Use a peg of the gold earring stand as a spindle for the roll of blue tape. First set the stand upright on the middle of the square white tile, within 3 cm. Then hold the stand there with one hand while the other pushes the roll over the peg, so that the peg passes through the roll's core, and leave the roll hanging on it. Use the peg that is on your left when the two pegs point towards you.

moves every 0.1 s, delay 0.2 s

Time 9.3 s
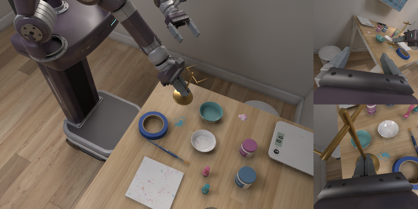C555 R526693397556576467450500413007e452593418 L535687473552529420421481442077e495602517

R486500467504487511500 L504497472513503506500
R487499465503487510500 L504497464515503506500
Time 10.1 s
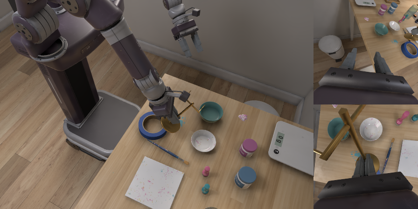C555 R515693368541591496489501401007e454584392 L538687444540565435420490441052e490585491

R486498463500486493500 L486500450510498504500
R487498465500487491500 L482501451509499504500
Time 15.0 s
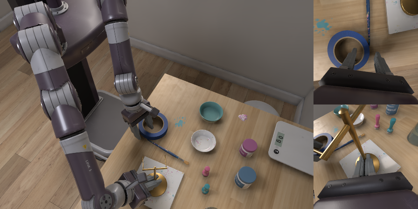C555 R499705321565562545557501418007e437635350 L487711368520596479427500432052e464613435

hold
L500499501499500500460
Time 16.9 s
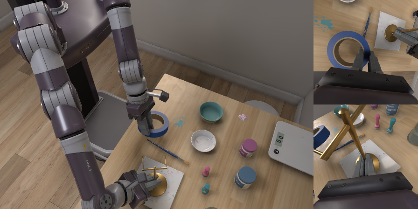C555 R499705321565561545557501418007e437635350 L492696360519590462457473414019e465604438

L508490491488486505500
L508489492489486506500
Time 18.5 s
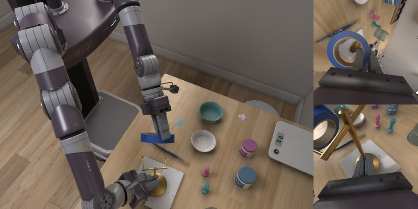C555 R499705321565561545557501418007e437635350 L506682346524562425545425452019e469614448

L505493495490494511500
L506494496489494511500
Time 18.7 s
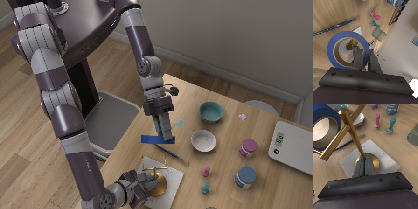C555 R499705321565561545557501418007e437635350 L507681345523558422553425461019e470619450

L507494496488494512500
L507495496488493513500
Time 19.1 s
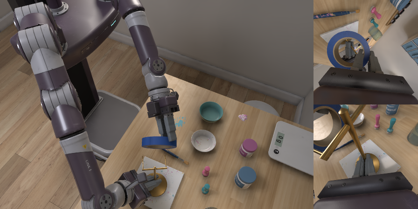C555 R499705321565562545557501418007e437635350 L510680343522549416569431477019e472621450

L506497495489495515500
L505498495488495515500e507507494
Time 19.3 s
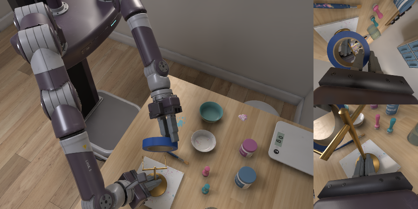C555 R499705321565562545557501418007e437635350 L512680342520545413577438486019e473622449

L505498495489496515500e507504491
L505499496490496514500e507503491
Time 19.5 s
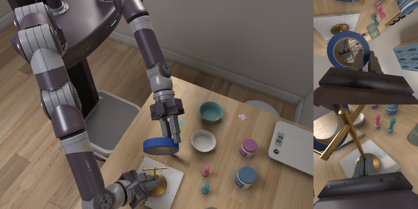C555 R499705321565562545557501418007e437635350 L513679340519540410584446494019e474624449

L504499496492497512500e506503492
L502498498494498508500e504503495
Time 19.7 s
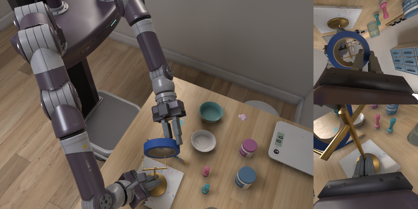C555 R499705321565562545557501418007e437635350 L514679339518535408589455501019e476625447

L500498500497499505500
hold
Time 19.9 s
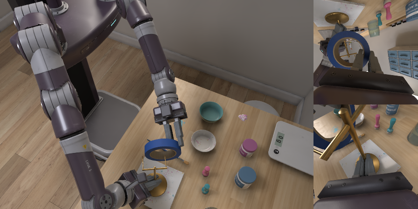C555 R499705321565562545557501418007e437635350 L515680338518531407593463505019e477625445

L500499501499500501500
hold
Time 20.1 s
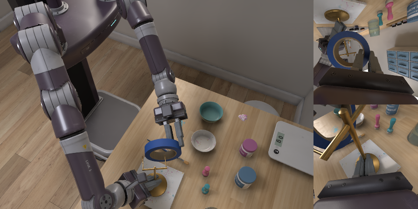C555 R499705321565562545557501418007e437635350 L515679337517530406594465506019e478626445

hold
L500501498500499503500
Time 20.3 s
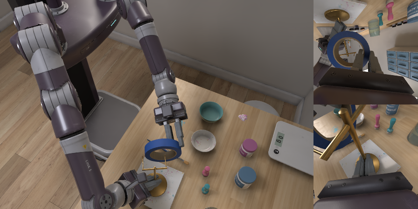C555 R499705321565562545557501418007e437635350 L515680337517529406594466507019e478626445

L502505493501499506500
L503508488501499507500
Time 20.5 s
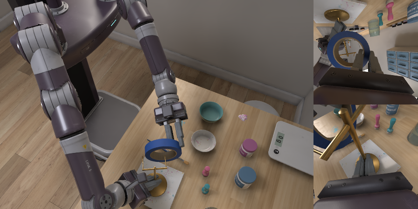C555 R499705321565562545557501418007e437635350 L515680337517529406594466507019e478626445

L503507484501499507500
L501506484
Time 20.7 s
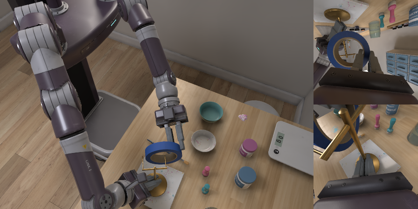C555 R499705321565561545557501418007e437635350 L516681335517531406595471507019e479627443

L500504486
L500503492
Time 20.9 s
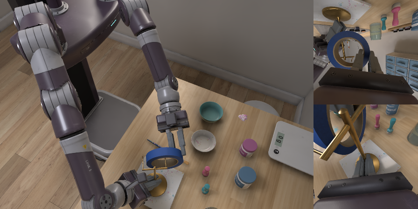C555 R499705321565562545557501418007e437635350 L516683331516532407597475508019e480629440

L500503496
L500502500
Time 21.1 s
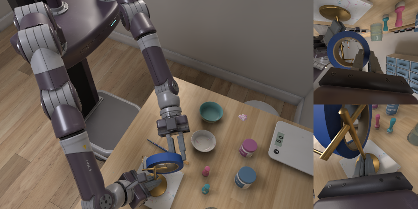C555 R499705321565561545557501418007e437635350 L516685328516532407597475508019e480632438

L500502501
hold
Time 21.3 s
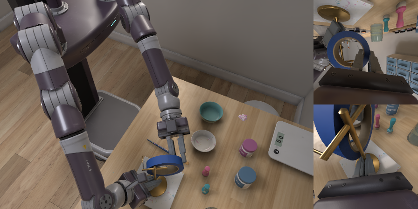C555 R499705321565562545557501418007e437635350 L517686327516532407597475508019e480634437

hold
hold
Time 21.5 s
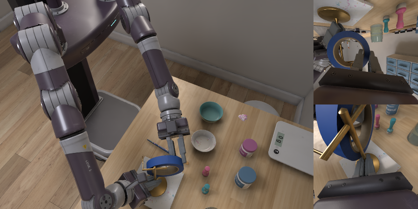C555 R499705321565561545557501418007e437635350 L517686327516532407597475508019e480634437

L499499502500500500525
hold
hold
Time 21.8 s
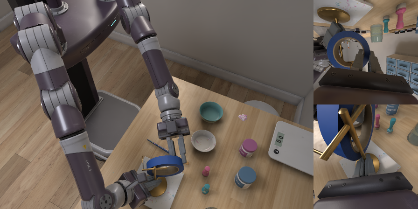C555 R499705321565561545557501418007e437635350 L517686327516532407597475508019e480635437

hold
L499499505
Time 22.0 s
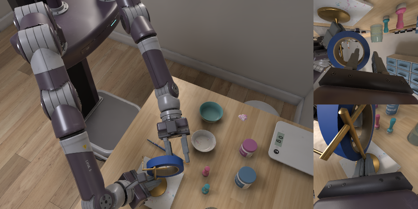C555 R499705321565561545557501418007e437635350 L517686327516532407597475508044e480634437

L499499511
L498497520
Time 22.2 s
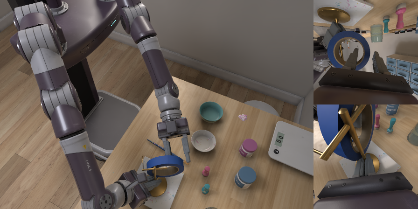C555 R499705321565561545557501418007e437635350 L517686327516532407597475508044e480634437

L497496530
L496491537
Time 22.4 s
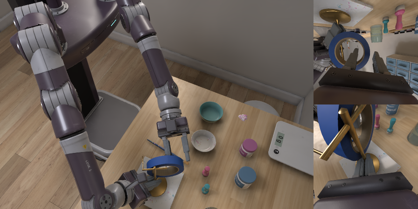C555 R499705321565562545557501418007e437635350 L517686329516532407597475508044e480634438

L494486541
L494484537500501500540
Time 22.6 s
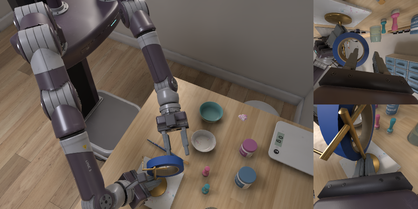C555 R499705321565562545557501418007e437635350 L516686335516533407597475508044e479630442

L495486529500501500540
R500500502499500500523 L496491518500500500540
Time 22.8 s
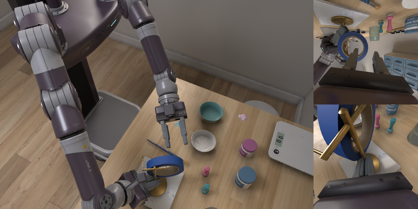C555 R499705321565562545557501418007e437635350 L515683343516532407597475508044e478624448

L498496509500500500512
R500499501
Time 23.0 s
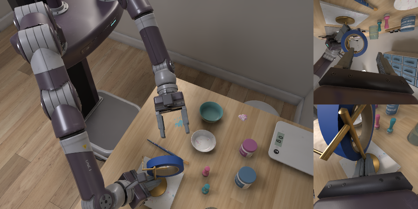C555 R499705321565562545557501418007e437635350 L514680349516533407597475508082e477620452

hold
R497496500
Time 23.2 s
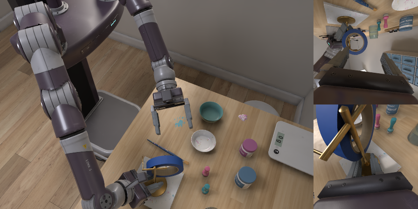C555 R499706322565562545557500418030e437635350 L513679351516533407597475508094e476618454

R492492497 L499498501
R486486493
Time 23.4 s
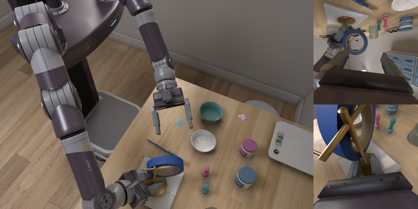C555 R500706321565562545557500418030e437635350 L513679351516533407597475508094e476618454

R480481489
R475476485
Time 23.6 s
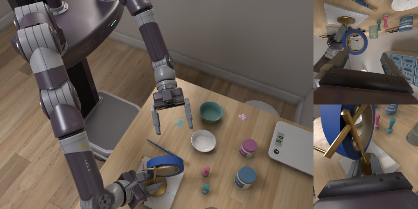C555 R498704321565562545557500418030e436634349 L513679351516533407597475508094e476618454

R471472482e492495495 Le503495495
R471471482500500500540
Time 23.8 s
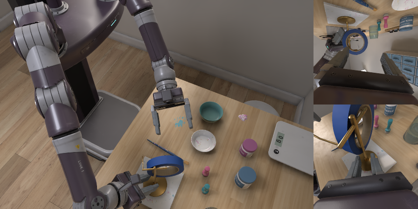C555 R494701318565562545557500418030e434631348 L513679351516533407597475508094e476618454

R474475484500500500540e486491490
R482482490500499500540e491493491
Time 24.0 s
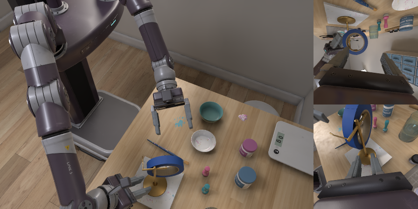C555 R488695314565562545557500418030e430629347 L513679351516533407597475508094e477617453

R492491497500499500524e496498495
R498497501
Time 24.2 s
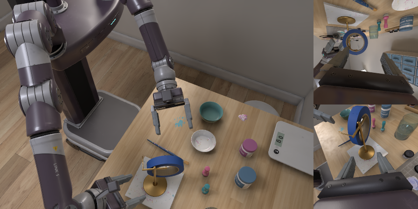C555 R483690310565562544557500418070e427627345 L513679351516533407597475508094e477617453

hold
hold
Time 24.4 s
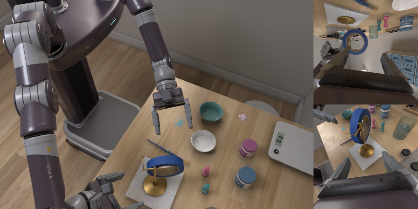C555 R481688308565562545557500418094e426626344 L513679351516533407597475508094e477617453

hold
hold
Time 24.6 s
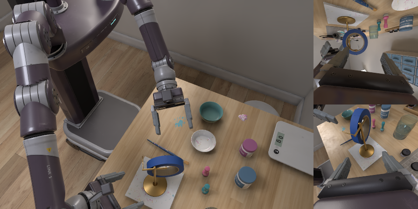C555 R481688308564562545557500418094e426626344 L513679351516533407597475508094e477617453

hold
hold
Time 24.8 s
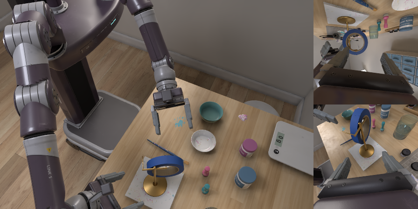C555 R481688308564562545557500418094e426626344 L513679351516533407597475508094e477617453

hold
hold
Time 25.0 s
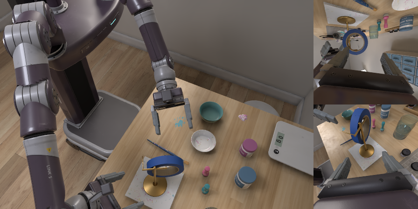C555 R481688308564562545557500418094e426626344 L513679351516533407597475508094e477617453

hold
hold
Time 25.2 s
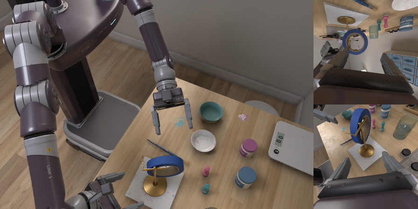C555 R481688308564562545557500418094e426626344 L513679351516533407597475508094e477617453

done
